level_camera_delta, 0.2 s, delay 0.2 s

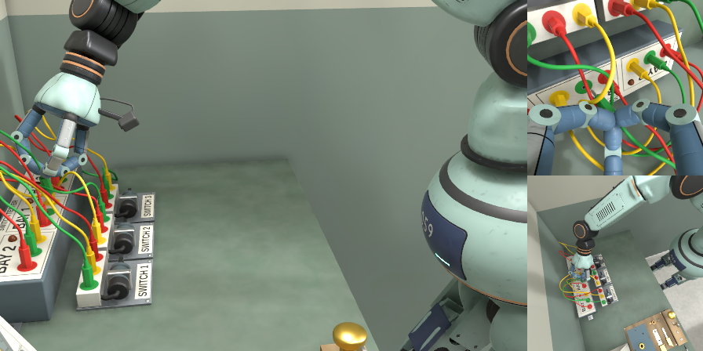R -314 356 762, -32 82 -47, -45 -57 -69, 2, tips 0 -9 129, 8 3 132, -9 2 132. Base. Camera 483, 0 42 91, 100 0 0

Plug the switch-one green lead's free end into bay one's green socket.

R501514500500500500498t500502499i489496493m511496492 B500500500
